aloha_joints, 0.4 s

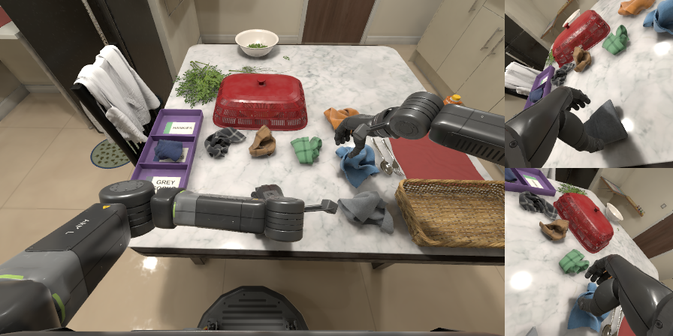R joints 86 62 -98 103 65 -45 32, 513 -273 160, 0 0 -100, 94 34 0, 40, tips 15 20 124, 21 74 125, 4 74 125, -12 75 122, -28 77 109. L joints 54 7 -90 109 17 -107 102, 351 -57 73, 0 0 -100, -98 -17 0, 77, tips 15 -1 125, 21 -93 126, 4 -92 126, -13 -93 122, -28 -95 107. Torso joints 321. Base. Head 0 52. Camera 77 -2 644, 60 0 -80, 0 -100 0
[0.944, 0.120, -1.571, 1.894, 0.295, -1.868, 1.772, 0.80, 0.015, -0.001, 0.125, 0.021, -0.093, 0.126, 0.004, -0.092, 0.126, -0.013, -0.093, 0.122, -0.028, -0.095, 0.107, 1.497, 1.083, -1.715, 1.804, 1.141, -0.781, 0.552, 0.41, 0.015, 0.020, 0.124, 0.021, 0.074, 0.125, 0.004, 0.074, 0.125, -0.012, 0.075, 0.122, -0.028, 0.077, 0.109, 0.321, 0.000, 0.000, 0.000, 0.001, 0.906]

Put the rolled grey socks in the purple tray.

[0.936, 0.116, -1.578, 1.895, 0.286, -1.871, 1.778, 0.97, 0.015, 0.007, 0.125, 0.021, -0.102, 0.126, 0.004, -0.100, 0.126, -0.013, -0.101, 0.122, -0.028, -0.100, 0.105, 1.498, 1.083, -1.715, 1.804, 1.141, -0.781, 0.552, 0.41, 0.015, 0.020, 0.124, 0.021, 0.074, 0.125, 0.004, 0.074, 0.125, -0.012, 0.075, 0.122, -0.028, 0.076, 0.109, 0.321, 0.000, 0.000, 0.000, -0.001, 0.904]
